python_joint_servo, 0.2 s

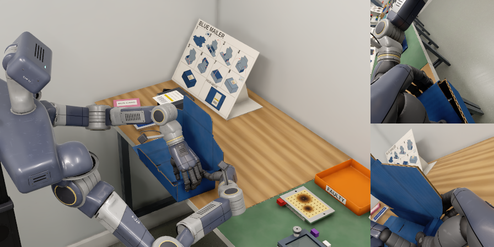R joints 55 60 -80 70 130 -52 -2, 568 -129 76, -21 92 -34, 98 22 0, 36, tips 25 23 124, 21 74 125, 4 75 125, -13 72 122, -27 74 109. L joints 6 66 -63 76 76 -73 -34, 477 -114 56, 9 -3 -100, 3 100 -2, 52, tips 15 -9 123, 21 -75 125, 4 -76 124, -13 -75 121, -28 -77 110. Torso joints 517. Base. Camera -308 -1372 1221, 45 72 -53, 85 -53 0
right.servo_j([0.959, 1.039, -1.399, 1.222, 2.265, -0.909, -0.039])
right.gripper.move(0.036)
right.move_thumb(0.025, 0.023, 0.124)
right.move_index(0.021, 0.074, 0.125)
right.move_middle(0.004, 0.075, 0.125)
right.move_ring(-0.013, 0.072, 0.122)
right.move_little(-0.027, 0.074, 0.109)
left.servo_j([0.108, 1.158, -1.102, 1.334, 1.320, -1.272, -0.585])
left.gripper.move(0.052)
left.move_thumb(0.015, -0.009, 0.123)
left.move_index(0.021, -0.075, 0.125)
left.move_middle(0.004, -0.076, 0.124)
left.move_ring(-0.013, -0.075, 0.121)
left.move_little(-0.028, -0.077, 0.110)
torso.move(0.517)
base.move(0.000, 0.000, 0.000)

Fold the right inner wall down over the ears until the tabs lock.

right.servo_j([0.956, 1.032, -1.402, 1.218, 2.258, -0.905, -0.050])
right.gripper.move(0.034)
right.move_thumb(0.016, 0.024, 0.123)
right.move_index(0.021, 0.072, 0.125)
right.move_middle(0.004, 0.073, 0.125)
right.move_ring(-0.013, 0.069, 0.122)
right.move_little(-0.027, 0.072, 0.109)
left.servo_j([0.107, 1.159, -1.101, 1.331, 1.322, -1.271, -0.587])
left.gripper.move(0.050)
left.move_thumb(0.015, -0.010, 0.123)
left.move_index(0.021, -0.074, 0.125)
